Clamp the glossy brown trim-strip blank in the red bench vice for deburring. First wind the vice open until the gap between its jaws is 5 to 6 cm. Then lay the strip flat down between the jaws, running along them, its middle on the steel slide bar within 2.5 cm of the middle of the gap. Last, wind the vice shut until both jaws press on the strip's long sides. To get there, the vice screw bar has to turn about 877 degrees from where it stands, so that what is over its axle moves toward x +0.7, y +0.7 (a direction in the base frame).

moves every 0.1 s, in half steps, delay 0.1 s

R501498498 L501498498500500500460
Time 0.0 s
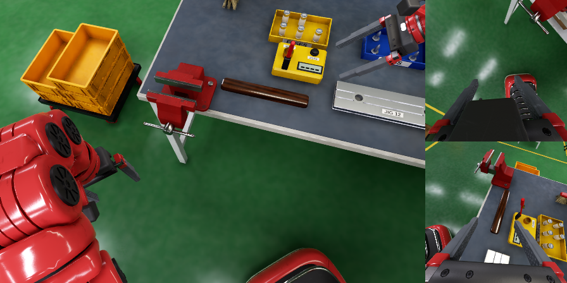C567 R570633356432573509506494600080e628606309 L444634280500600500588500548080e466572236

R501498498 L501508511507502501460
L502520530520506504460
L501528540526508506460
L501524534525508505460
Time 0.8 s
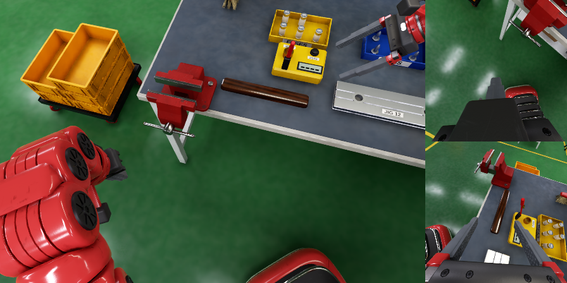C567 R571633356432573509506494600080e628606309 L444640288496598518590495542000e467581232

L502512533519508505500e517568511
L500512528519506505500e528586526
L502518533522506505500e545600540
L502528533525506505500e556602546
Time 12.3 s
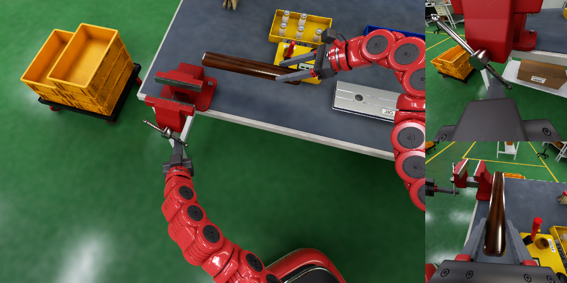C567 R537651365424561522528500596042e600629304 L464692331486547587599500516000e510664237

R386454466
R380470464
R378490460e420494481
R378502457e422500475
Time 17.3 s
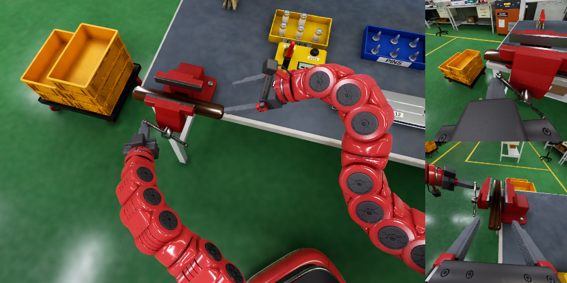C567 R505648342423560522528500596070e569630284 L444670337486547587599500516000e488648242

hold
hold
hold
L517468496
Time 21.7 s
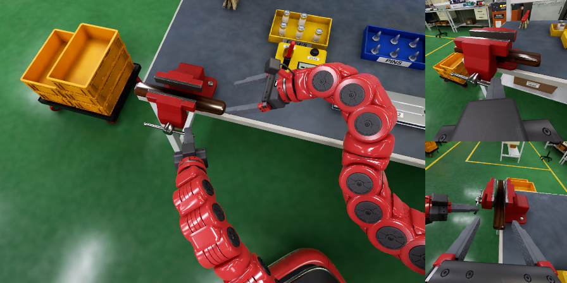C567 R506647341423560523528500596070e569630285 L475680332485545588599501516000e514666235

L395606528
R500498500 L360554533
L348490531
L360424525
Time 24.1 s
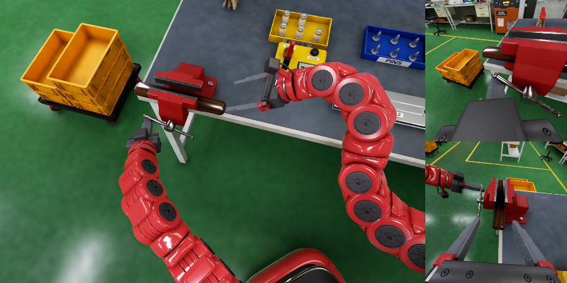C567 R505648342423560522528500596070e569630285 L446668341487548587599500515000e485649243

L632426469
L652480467
R504496498 L652546467
L621602475e592584451
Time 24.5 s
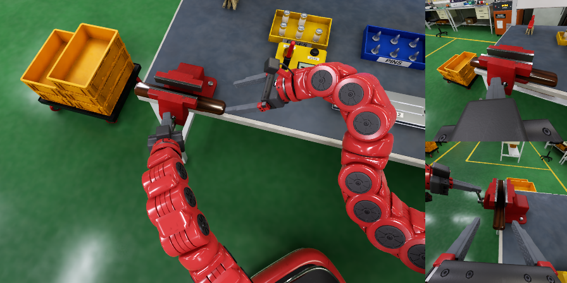C567 R505648342423560522528500596070e569630285 L468662335485547587599501517000e500655239

L569646489e556584453
L517650504e517564470
L473630511
L449600512
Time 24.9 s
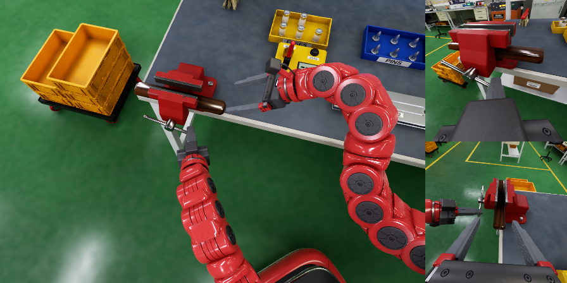C567 R506647342423560523528500596070e569630285 L474684336486544588599501516000e507667233

R500498500 L445560507
L458532501
L474512497
hold
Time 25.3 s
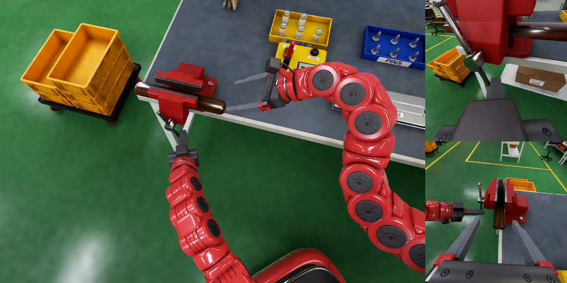C567 R506648342423560522528500596070e569630285 L467691338487546588599500515000e502667235

hold
hold
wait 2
L494500472
L492496447499498502540
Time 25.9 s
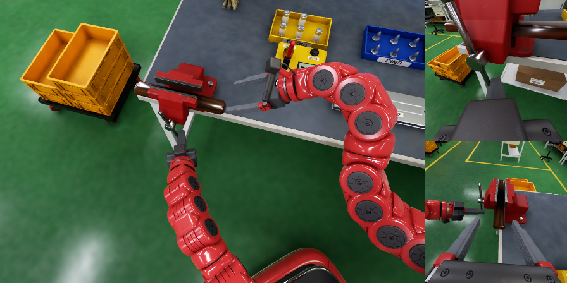C567 R506648342423560522528500596070e569630285 L466692338487547588599500515000e501666235

R500498497 L480482417499498502540
L474470399499498502540
L474456412500500500540
L476460428498500499540
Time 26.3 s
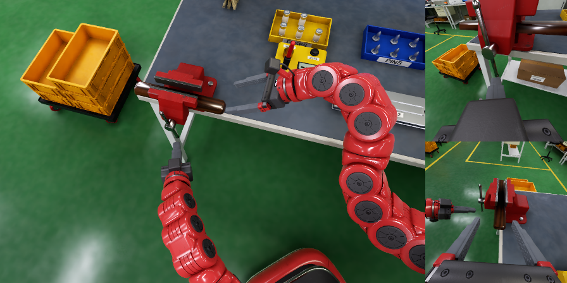C567 R505648341423560522528500596070e569630285 L463688324486546587599501516000e500668226

R503498500 L481466451498500499540
L485472467500500500540
L494486479500500500540
L498492490500500500540
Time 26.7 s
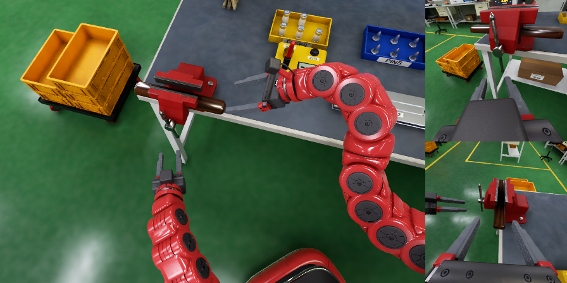C567 R506648342423560522528500596070e569630285 L460683316486547587599500516046e497667219

R501498498 L500496497500500500526
hold
hold
hold
hold
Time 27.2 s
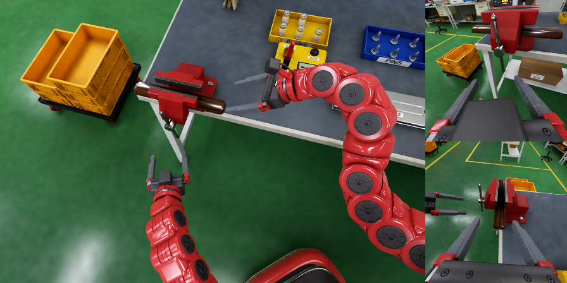C567 R506648342423560522528500596070e569630285 L460682316486547587599500516080e497667218

L503496497
L503494497
hold
hold
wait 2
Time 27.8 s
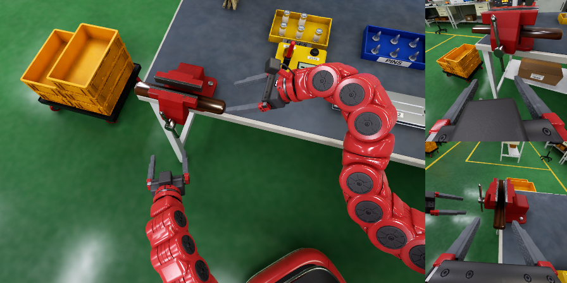C567 R506648342423560522528500596070e569630285 L460682316486547587599500516080e497667218

hold
hold
hold
hold
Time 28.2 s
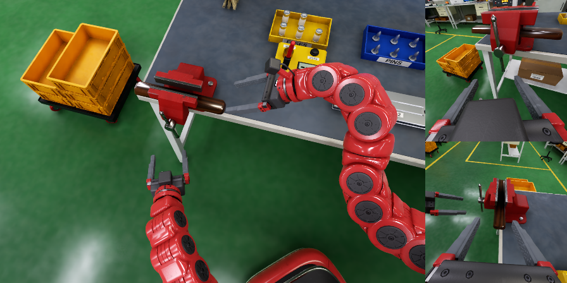C567 R506648342423560522528500596070e569630285 L460682316486547587599500516080e497667218

hold
hold
hold
hold
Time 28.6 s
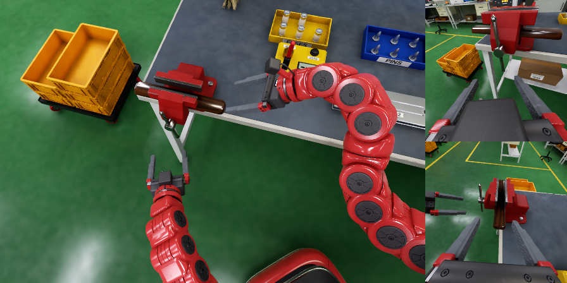C567 R506648342423560522528500596070e569630285 L460682316486547587599500516080e497667218

done
